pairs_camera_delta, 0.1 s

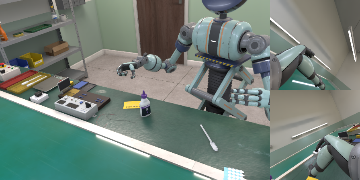R -58 -85 1358, -6 78 -62, -97 -20 -16, 40, tips 15 8 119, 15 83 116, 6 43 74, -10 40 66. L 368 6 815, -88 -14 46, 47 -6 88, 96, tips 15 12 123, 21 -106 124, 4 -106 125, -13 -107 122. Camera 1488, -10 -86 -50

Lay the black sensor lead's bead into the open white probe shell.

R: position x=-18 y=+43 z=-18 rotation rx=+6.0 ry=-2.9 rz=-4.2 grip=-13 thumb thumb_x=+1 thumb_y=+10 thumb_z=-12 index index_x=+1 index_y=-9 index_z=-9 middle middle_x=+0 middle_y=+0 middle_z=+0 ring ring_x=+0 ring_y=+0 ring_z=+0 | L: position x=-1 y=+0 z=+0 rotation rx=+0.0 ry=+0.0 rz=+0.1
